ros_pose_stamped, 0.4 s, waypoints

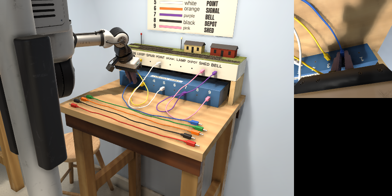R 812 194 44, 43 1 -90, -1 100 1, 11. Base. Camera -59 -447 407, 77 50 -38, 55 -84 1
pose: {position: {x: 0.8119, y: 0.1936, z: 0.0444}, orientation: {x: -0.005, y: 0.976, z: 0.005, w: 0.218}}
gripper: {position: 0.0108}
base: {forward: 0.0000, left: 0.0000, turn_left: 0.000}

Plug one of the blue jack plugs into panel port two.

pose: {position: {x: 0.8118, y: 0.1928, z: 0.0444}, orientation: {x: -0.004, y: 0.976, z: 0.005, w: 0.218}}
gripper: {position: 0.0258}
base: {forward: -0.0002, left: 0.0000, turn_left: 0.000}
